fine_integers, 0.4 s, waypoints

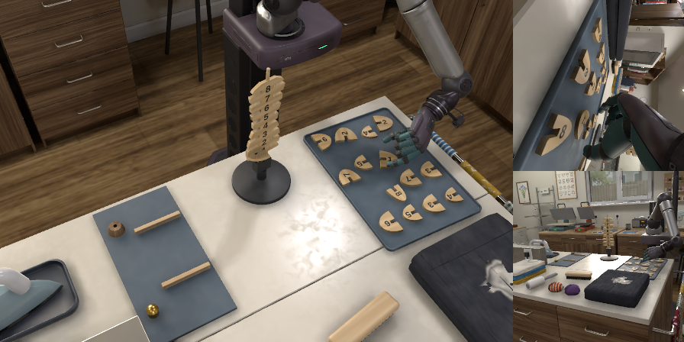R 544 44 922, -42 -69 -59, 86 -51 0, 46, tips 15 5 124, 15 88 126, 6 44 74, -10 41 66, -21 39 60. Base. Camera 1213 -744 1950, -57 33 -75, 49 87 1
54425,4362,92183,21413,12102,-10880,4569,1525,526,12440,1520,8818,12555,603,4372,7412,-981,4058,6566,-2141,3893,5952,0,0,0

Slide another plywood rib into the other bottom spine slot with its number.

54353,3963,89172,21694,11727,-11112,4559,1511,574,12463,1523,8834,12555,605,4379,7377,-986,4053,6518,-2075,3911,5883,0,-6,0
